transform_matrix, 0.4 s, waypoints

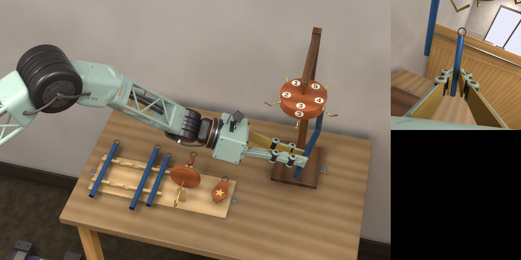R 745 -979 986, 12 -96 -27, -96 -18 20, 16. Camera -459 -1065 2414, 64 21 -74, 27 -96 -3
matrix: 0.236 -0.964 0.122 0.745 -0.236 -0.179 -0.955 -0.979 0.943 0.196 -0.269 0.986; gripper: 0.016

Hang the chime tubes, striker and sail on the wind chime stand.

matrix: 0.064 -0.995 -0.074 0.753 -0.085 0.069 -0.994 -1.050 0.994 0.070 -0.080 1.021; gripper: 0.000
